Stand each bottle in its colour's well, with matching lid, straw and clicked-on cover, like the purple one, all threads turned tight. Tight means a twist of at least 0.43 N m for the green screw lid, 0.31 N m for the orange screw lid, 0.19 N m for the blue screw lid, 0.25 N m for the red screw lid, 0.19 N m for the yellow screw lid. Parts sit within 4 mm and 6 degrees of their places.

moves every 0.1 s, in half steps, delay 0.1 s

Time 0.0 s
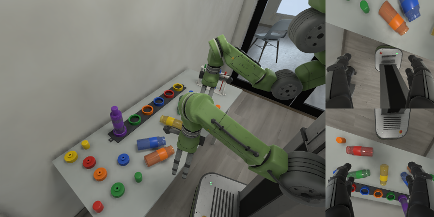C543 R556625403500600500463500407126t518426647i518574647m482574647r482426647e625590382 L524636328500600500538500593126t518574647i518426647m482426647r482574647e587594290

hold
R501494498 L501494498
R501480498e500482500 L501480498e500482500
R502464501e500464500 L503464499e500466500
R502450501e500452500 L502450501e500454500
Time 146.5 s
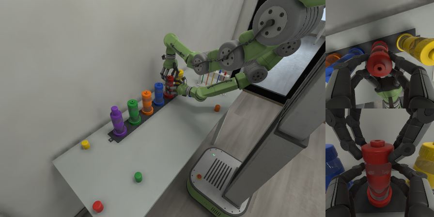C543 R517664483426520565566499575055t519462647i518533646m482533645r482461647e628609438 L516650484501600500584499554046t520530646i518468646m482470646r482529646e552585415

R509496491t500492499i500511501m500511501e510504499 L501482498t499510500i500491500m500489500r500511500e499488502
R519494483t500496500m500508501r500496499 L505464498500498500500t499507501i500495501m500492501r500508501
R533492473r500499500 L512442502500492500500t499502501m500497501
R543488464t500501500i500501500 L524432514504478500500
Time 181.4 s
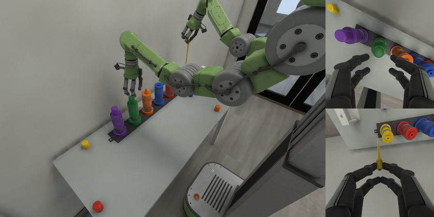C543 R542594514472591529428500431005t519490646i518511646m482507644r482496643e601575442 L465628418497600498530503595048t518532647i518468647m482469647r482531646e524577367

hold
Ri501477488
R505498496
hold
R506498497
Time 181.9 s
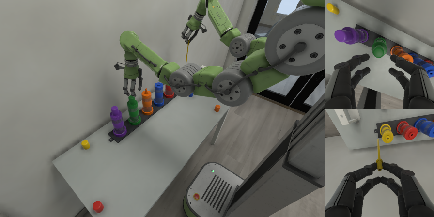C543 R542595514472591529428500431005t519490646i518511646m482507644r482496643e601575442 L465628418497600498530503595048t518532647i518468647m482469647r482531646e524577368

R504498497i501477488
Ri501477488
Ri501477488
R496500495i501477488
R485502490i501477488
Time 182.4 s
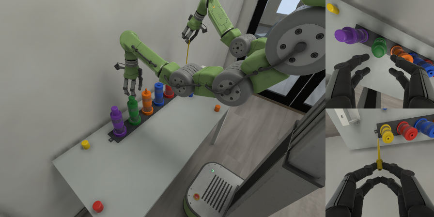C543 R542595514472591529428500431005t519490646i518511646m482507644r482496643e601576442 L465628418497600498530503595048t518532647i518468647m482469647r482531646e524577368

R470508484499500502500i501477488
R452516476496500503500i501477488
R451524473495498504500i502477488
R469526481i502477488
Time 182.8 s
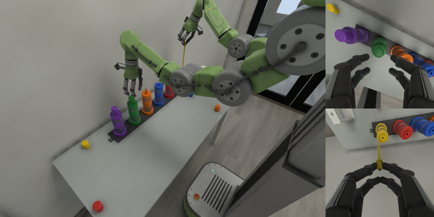C543 R534598511471592528428498431005t519490646i518511646m482507644r482496643e598576442 L465628418497600498530503595048t518532647i518468647m482469647r482531646e524577368

R489522491i502477488
R499510497i502477488
Ri502477488
Ri502477488
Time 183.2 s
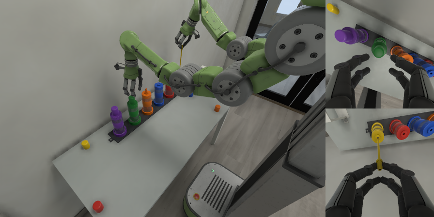C543 R531601509470592527428497431005t519490646i518511646m482507644r482496643e597578440 L465628418497600498530503595048t518532647i518468647m482469647r482531646e524577367

Ri502477488
R502500497i502477488
R502506497i502477488
R502510497i502477488
R501516498i502477488
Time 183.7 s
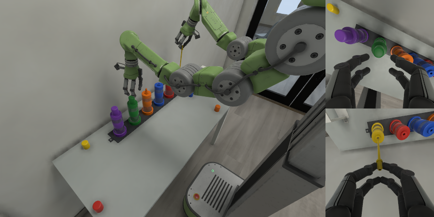C543 R532602509470592527428497431005t519490646i518511646m482507644r482496643e598578440 L465628418497600498530503595048t518532647i518468647m482469647r482531646e524577367

R501530498i502477488
R504558497i502477488
R504582497i502477488
R501598498i502477488
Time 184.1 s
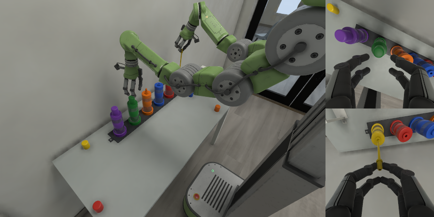C543 R532607509470592527428497430005t519490646i518511646m482507644r482496643e599581439 L465628418497600498530503595048t518532647i518468647m482469647r482531646e524577367

R501604498t499517492i502477488
R502604497i502477488
R502590497i502477488
R502560497i502477488
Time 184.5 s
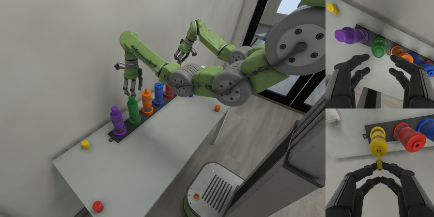C543 R532631509470592526428497431005t518490646i518511646m482507644r482496643e601589436 L465628418497600498530503595048t518532647i518468647m482469647r482531646e524577367

R503530499i502477488
Ri502477488
Ri502477488
R502498497i502477488
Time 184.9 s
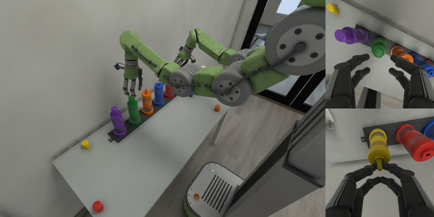C543 R532640509470592527428497431005t518490646i518511646m482507644r482496643e602591435 L465628418497600498530503595048t518532647i518468647m482469647r482531646e524577367

Ri502477488
R501498498t500509496i501487494m500490495r500509495 L509498500500502500500
R501496498t500501500i500499500m500499500r500501500 L524498502500506500500
R501494498t500499500i500501500m500501500r500499500 L550500505500512500500
